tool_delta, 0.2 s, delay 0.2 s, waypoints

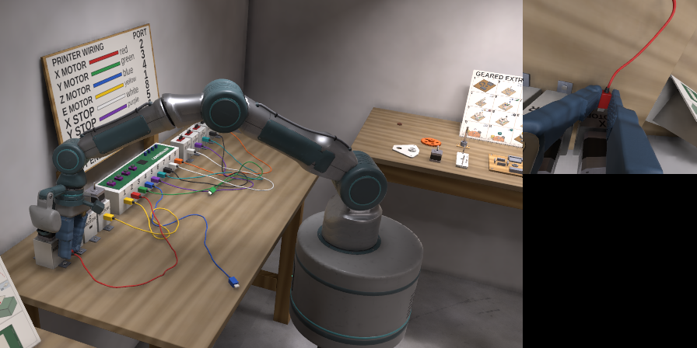R -426 815 1174, -8 98 -18, -32 -20 -93, 15. Base. Camera 1701, 3 43 90, 100 -7 0

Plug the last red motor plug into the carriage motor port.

R494500500496500499493 B500500500
